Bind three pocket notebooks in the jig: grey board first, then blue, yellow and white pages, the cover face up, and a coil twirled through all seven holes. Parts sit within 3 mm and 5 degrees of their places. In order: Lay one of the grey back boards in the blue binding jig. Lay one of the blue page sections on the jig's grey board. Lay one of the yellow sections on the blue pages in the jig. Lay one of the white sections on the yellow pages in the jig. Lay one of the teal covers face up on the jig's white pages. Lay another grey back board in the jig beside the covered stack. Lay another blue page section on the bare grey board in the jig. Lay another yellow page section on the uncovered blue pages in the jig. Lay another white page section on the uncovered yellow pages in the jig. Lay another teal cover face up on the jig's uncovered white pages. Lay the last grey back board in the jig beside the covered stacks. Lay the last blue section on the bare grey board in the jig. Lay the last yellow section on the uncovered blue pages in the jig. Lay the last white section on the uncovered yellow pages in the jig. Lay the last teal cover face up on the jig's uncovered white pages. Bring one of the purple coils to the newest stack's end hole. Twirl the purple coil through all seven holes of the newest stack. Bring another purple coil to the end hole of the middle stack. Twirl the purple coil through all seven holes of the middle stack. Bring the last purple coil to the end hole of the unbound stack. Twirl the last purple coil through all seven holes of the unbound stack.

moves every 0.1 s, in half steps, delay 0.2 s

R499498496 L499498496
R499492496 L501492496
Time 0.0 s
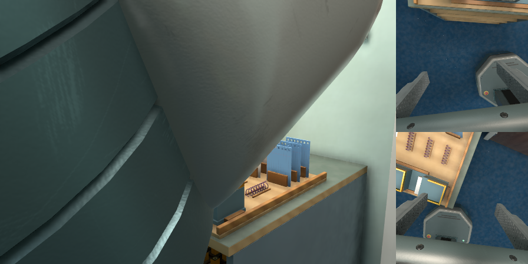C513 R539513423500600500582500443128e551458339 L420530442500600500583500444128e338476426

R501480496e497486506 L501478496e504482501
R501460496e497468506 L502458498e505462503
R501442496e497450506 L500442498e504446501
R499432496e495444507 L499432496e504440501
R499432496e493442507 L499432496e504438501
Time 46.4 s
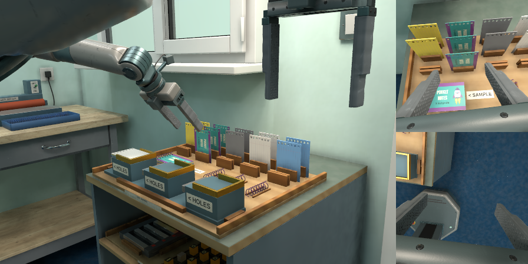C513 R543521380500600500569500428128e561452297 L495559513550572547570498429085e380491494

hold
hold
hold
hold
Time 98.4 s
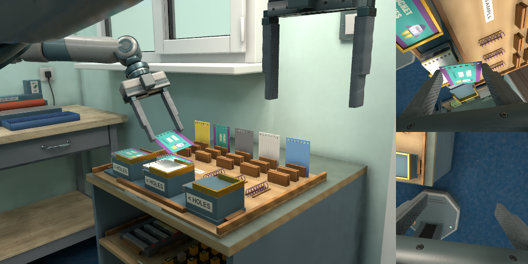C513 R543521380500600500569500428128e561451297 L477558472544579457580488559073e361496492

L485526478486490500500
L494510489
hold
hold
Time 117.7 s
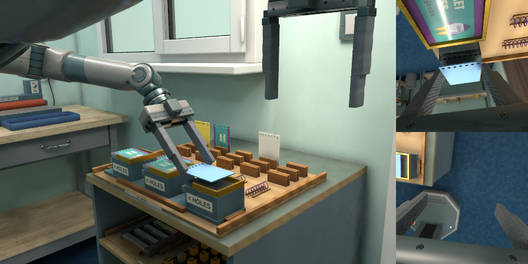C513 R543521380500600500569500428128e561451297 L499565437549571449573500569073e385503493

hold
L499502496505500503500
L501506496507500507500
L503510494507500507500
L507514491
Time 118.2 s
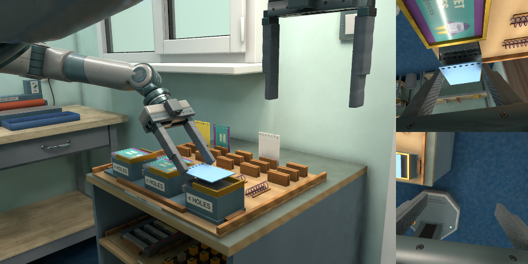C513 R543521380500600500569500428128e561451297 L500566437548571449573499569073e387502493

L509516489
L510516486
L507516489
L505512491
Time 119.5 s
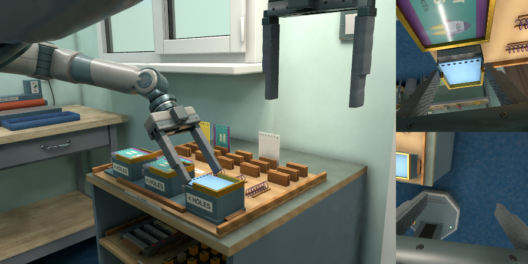C513 R543521380500600500569500428128e561451297 L502570435546574451573500569085e391503492

L494464503
L489438522508504499500
L479418553520514499500
L475420594538528499500
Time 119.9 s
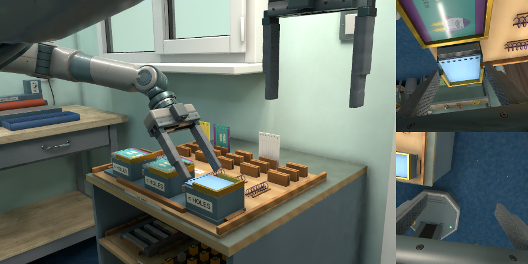C513 R543521380500600500569500428128e561451297 L501566435546574451573499568085e390501493

L470444633556542498500
L469470658568552499500e498440502
L469486670576556497500e500442500
L470490676580558497500e498446498
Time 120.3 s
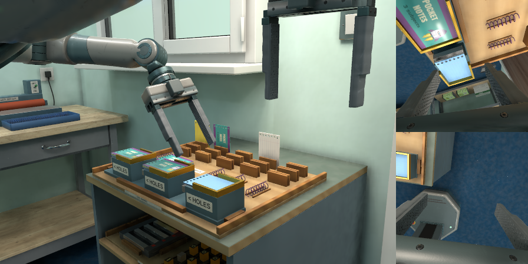C513 R543521380500600500569500428128e561451297 L497556454539585464584483551085e388491494

Re501504504 L472492678583560499500e494458499
L475490681583560499500e488468500
L479490683583560499500e484474500
L483494684583558499500e480486501
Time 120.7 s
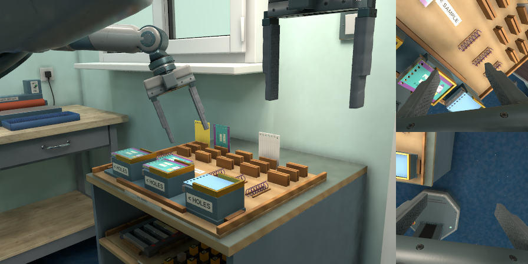C513 R543521380500600500569500428128e561451297 L493555481533594492594468510085e386484494

L489498685582558497500e478496501
L498500686582558497500e476504501
L504506687582560497500
L511512680582558497500
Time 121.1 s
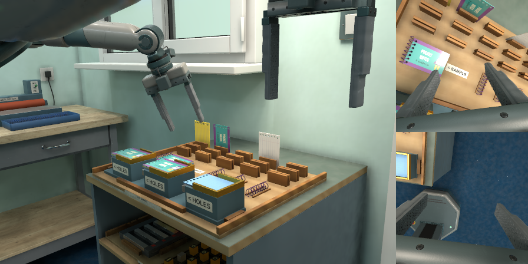C513 R543521380500600500569500428128e561451297 L491555511537590522590472466085e381482494

L518518675578556497500
L522526646564546497500
L527532605544530498500e522534501
L523532561524516499500
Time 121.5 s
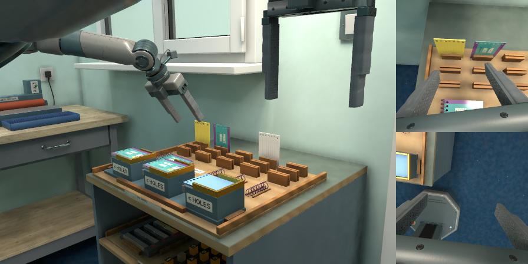C513 R543521380500600500569500428128e561451297 L493557539548576544574493433085e379487494

L516520528
hold
hold
hold
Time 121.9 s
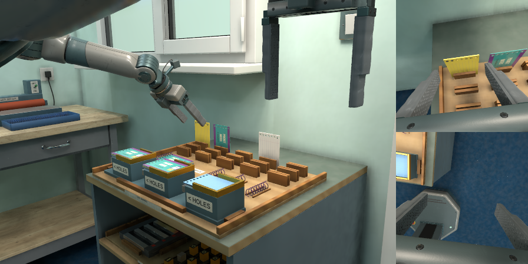C513 R543521380500600500569500428128e561451297 L496561547551571548569500427085e382489494

hold
L506508503
L514516510
L520526515
L525530519502500500500
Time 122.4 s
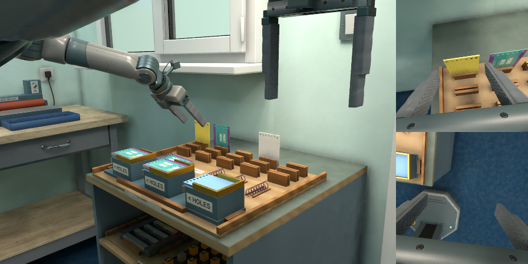C513 R543521380500600500569500428128e561451297 L496562548551571548569500427085e383490494

L523530517
L520524515
L512514511
L506506503
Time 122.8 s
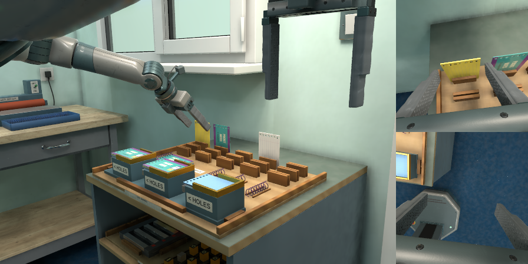C513 R543521380500600500569500428128e561451297 L500567551551571549569500427085e388493494

hold
hold
hold
L500498498500500500486
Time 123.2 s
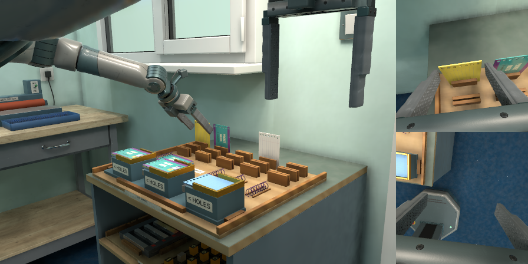C513 R543521380500600500569500428128e561451297 L502569552552570549569500427085e389494493

hold
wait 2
L498486498
L498466498
L497442496
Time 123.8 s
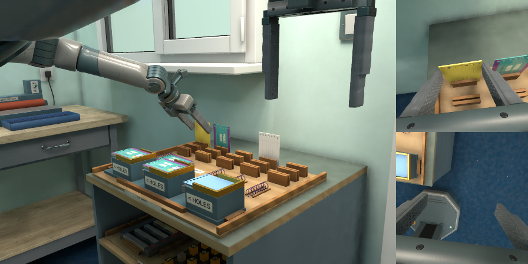C513 R543521380500600500569500428128e561451297 L502569552551571549569500427073e390494493

Re501502504 L497424494e496460501
L488418473490492499500e492448501
L475426439474482502500
L461438396454468502500
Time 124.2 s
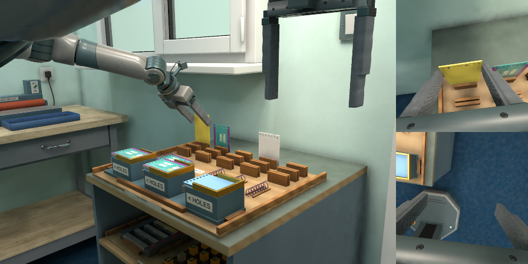C513 R543521380500600500569500428128e561451297 L501559551551571548569499428073e388489494

L452448357438458503500
L454458331428450504500e488460498
L466472317422446505500e508468497
L484484312418444505500e524480497
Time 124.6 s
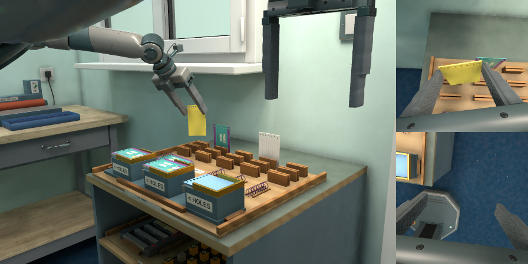C513 R543521380500600500569500428128e561451297 L495550532543583536582481446073e383481494

L500494310418444505500e534496497
L510502309416444504500e532504498
L513508306416442504500e532520500
L516514308416442504500e526532500
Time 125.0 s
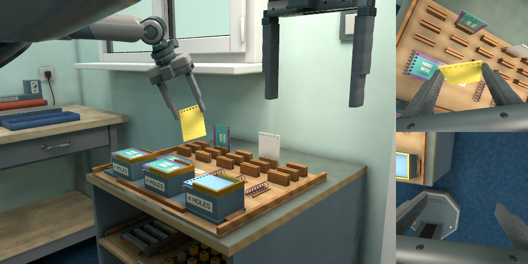C513 R543521380500600500569500428128e561451297 L495548499534594504594466491073e386478493

L516522308416442504500e514544502
L516532310418444503500e510558503
L516540312416444504500e503566504
L515550318420446503500e500580500
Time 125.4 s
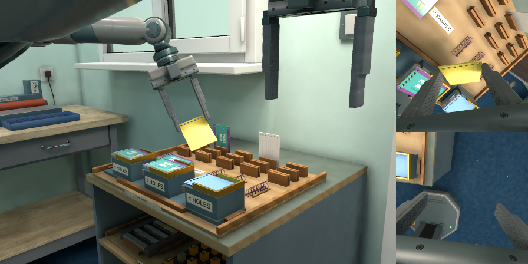C513 R543521380500600500569500428128e561451297 L497551473536590477591471530073e388483493

Re501504504 L510562327426450502500e496584499
L506562352440458502500
L502558387456470502500
L500540427472480500500
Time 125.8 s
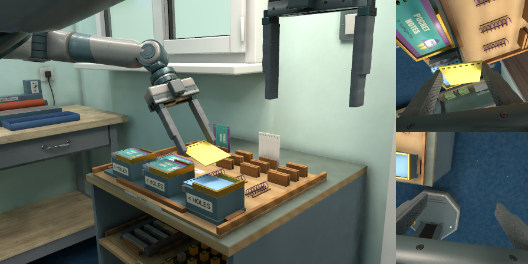C513 R543521380500600500569500428128e561451297 L500561446544577454578492562073e387494494

L498522460
hold
hold
hold
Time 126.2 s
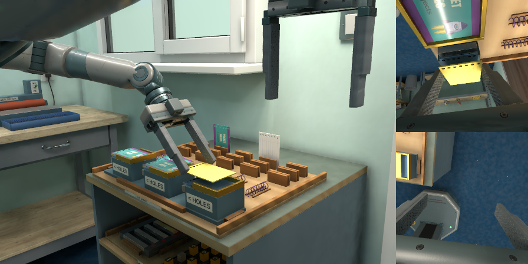C513 R543521380500600500569500428128e561451297 L500566437549571449573499569073e387500493

L500500498
hold
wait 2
L500500498
hold
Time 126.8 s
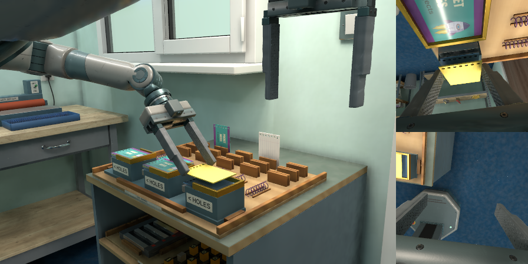C513 R543521380500600500569500428128e561451297 L500566437549571449573500569073e387500493

hold
L500502498503502506500
L499504496507502509500
L501508494
L505510491
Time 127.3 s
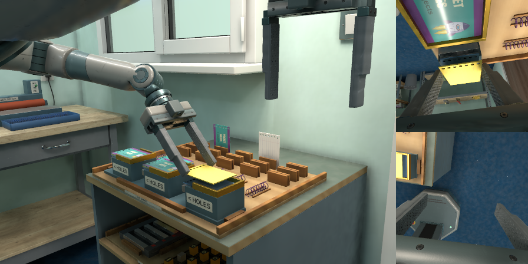C513 R543521380500600500569500428128e561451297 L500567437547572449573500568073e388500493

L507512491
L507512489
L505510489
L505508491
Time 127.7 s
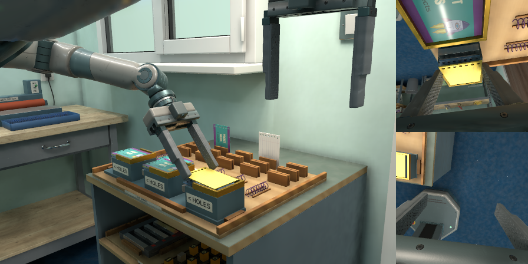C513 R543521380500600500569500428128e561451297 L501569436545574451573501568073e391499493

hold
hold
hold
L498498498500500500512
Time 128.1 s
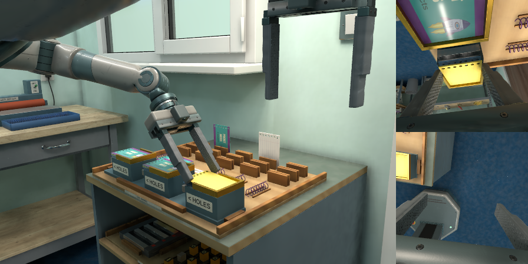C513 R543521380500600500569500428128e561451297 L502570435545574451573500568073e392500493

hold
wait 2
L498496500
L496476503
L495454507502502500500
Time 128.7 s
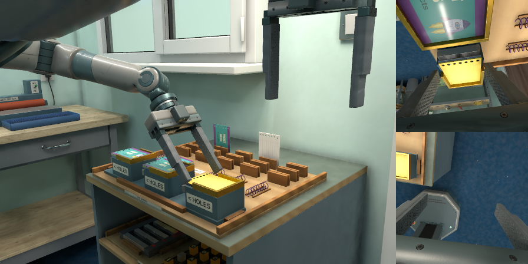C513 R543521380500600500569500428128e561451297 L502570435545574451573501568085e392500493

L501428522514510500500
L512416541530522498500
L528432559550536497500e557422492
L542458571564548497500e581424485
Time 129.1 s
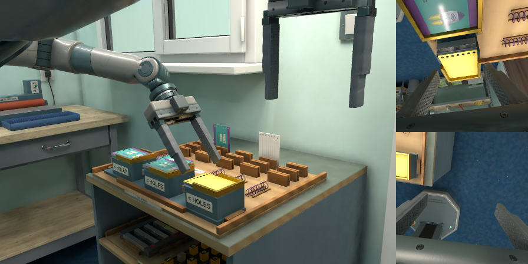C513 R543521380500600500569500428128e561451297 L502561438543577453576496565085e393494493

L551480578574554498500e596428477
L556490581578558497500e601432470
L558492583580558497500
L560490585580558497500
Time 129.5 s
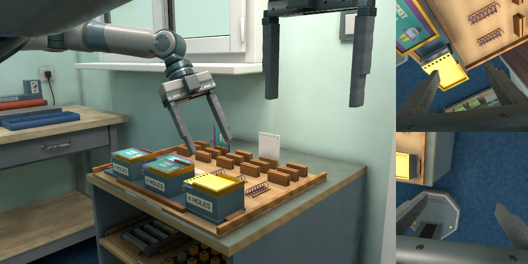C513 R543522380500600500569500428128e561451297 L510556450534590474590476536085e405482490

L563492588580558497500
L565494590580558497500
L570496593580558497500e572470464
L574498595580558495500e562478467
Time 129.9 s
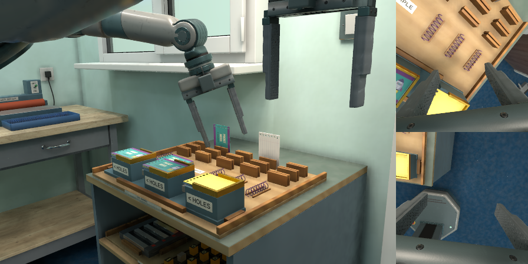C513 R543521380500600500569500428128e561451297 L520555464532595504595469492085e418474485

L578502596580558495500e562488467
L582508598578558495500e553502472
L586512599576556495500e551518475
L584520597572552496500e549532477
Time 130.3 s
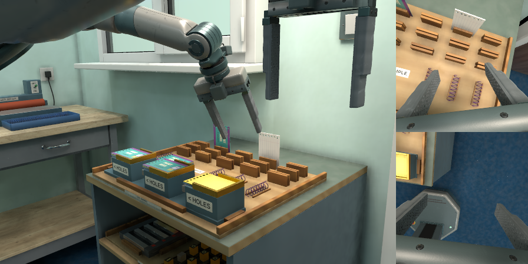C513 R543521380500600500569500428128e561451297 L532556479539586533585480451085e428471480

L572528579554540497500e542542482
L552534557532524498500e536544485
L531528532
L512516514506504497500
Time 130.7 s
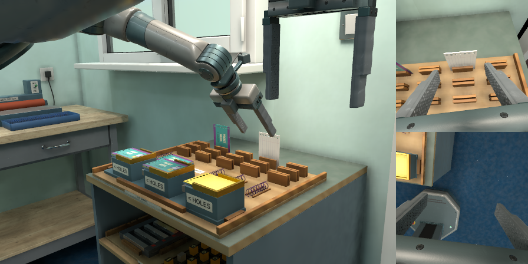C513 R543521380500600500569500428128e561451297 L544559493550572548570499428085e434476477

hold
hold
hold
hold
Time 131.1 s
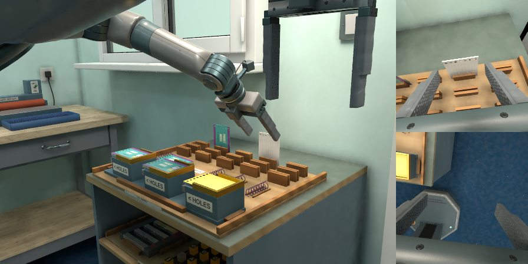C513 R543521380500600500569500428128e561451297 L546561495551571549569500427085e435478477

hold
L498498500
L496496501
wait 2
L503506506
L508514511
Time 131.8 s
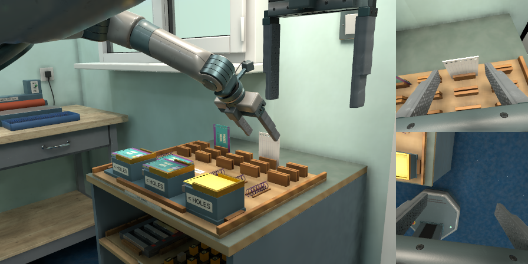C513 R543521380500600500569500428128e561451297 L546561495551570549569500427085e435478477

L514524516
L519530520
L519530520
L514524516
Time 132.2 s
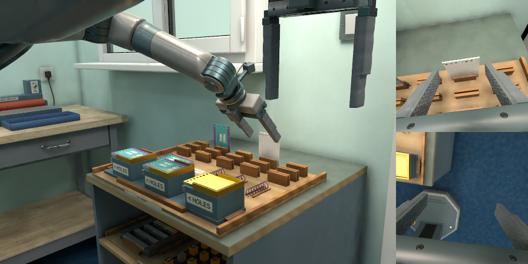C513 R543521380500600500569500428128e561451297 L548564497551571549569500427085e437481476

L507514509
L503506504
hold
hold
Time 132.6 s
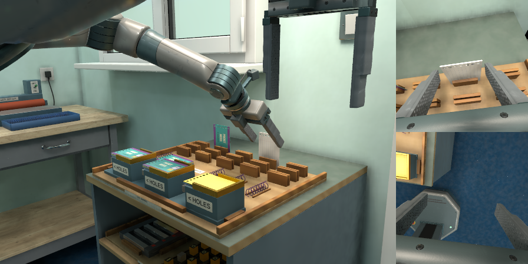C513 R543521380500600500569500428128e561451297 L550568499551571549569500427085e439484475

hold
L498498500500500500486
hold
hold
hold
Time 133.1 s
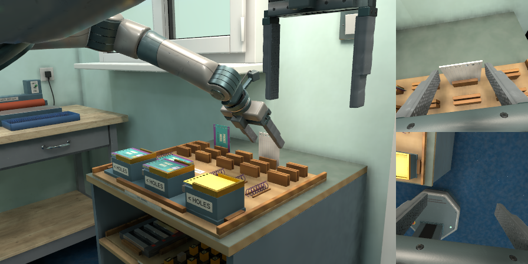C513 R543521380500600500569500428128e561451297 L551568500551571549569500427073e439484475

L496496499
L496478499
L496456499e502472498
L496432499498498500500e496458499
L491422493494496501500e494450499
L472422470482488500500e482446504
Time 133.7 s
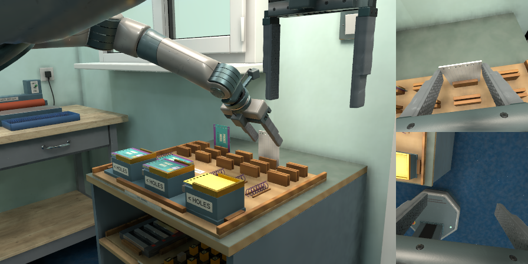C513 R543521380500600500569500428128e561451297 L551565500551571549569500427073e438481475

L448430443466476501500e471444510
L423442414448462501500e460448516
L407450396434452503500e452458521
L404464388426448504500e447478526
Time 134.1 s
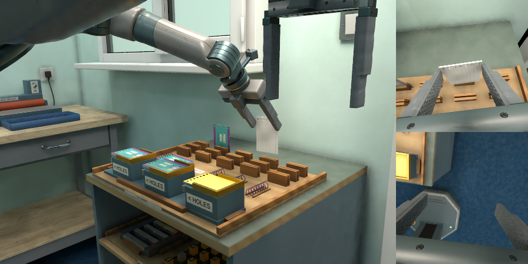C513 R543521380500600500569500428128e561451297 L546553494548576545574492433073e434471477

L406478390422446505500e447494528
L415490397420446505500e448512529
L422498402418444503500e446524532
L426504405418444503500
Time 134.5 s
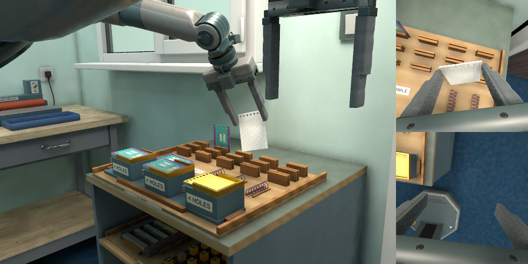C513 R543521380500600500569500428128e561451297 L532548477537590523589472464073e425468481

L427510407418444503500
L427518409418444503500
L427524411418444503500
L427534413418444505500e412576534
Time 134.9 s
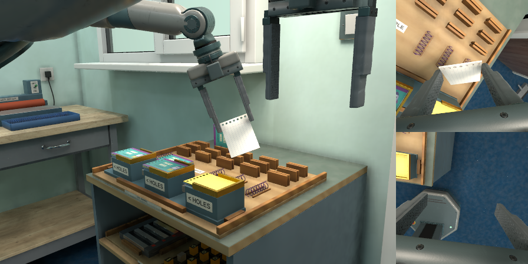C513 R543521380500600500569500428128e561451297 L521548462534594493594467507073e414474487

L427542413420444505500
L426556415422446505500
L426566419428450504500
L436564434444460502500
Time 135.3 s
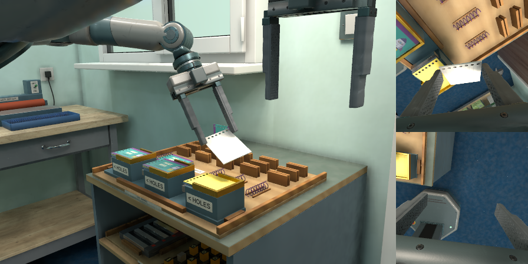C513 R543521380500600500569500428128e561451297 L510554448539585464586480547073e399486492

L453554450462474501500
L472534470478486501500
hold
hold
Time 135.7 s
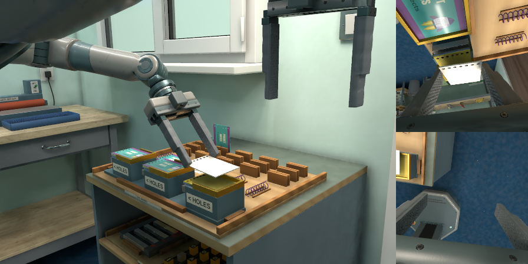C513 R543521380500600500569500428128e561451297 L500564438548572450574498567073e387498493

hold
hold
hold
L500502498504500501500
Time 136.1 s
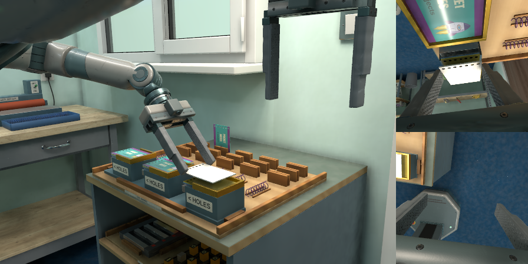C513 R543521380500600500569500428128e561451297 L499566437548571448573501569073e387499493

L500504498508500503500
L503508494
L505512489505502503500
L506514487
L508512487
